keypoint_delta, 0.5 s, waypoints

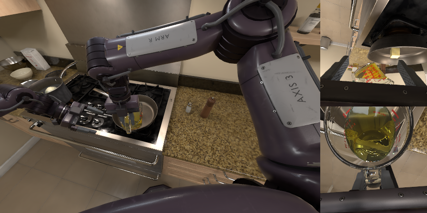R -131 392 253, 2 99 -15, 99 0 12, 23. L -306 452 295, 76 64 5, -7 0 100, 100. Base. Head -10 49. Camera 1544, 0 75 66, 100 0 0

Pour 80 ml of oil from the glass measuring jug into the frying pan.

R502497500522501506476501501 L500500500 E499500
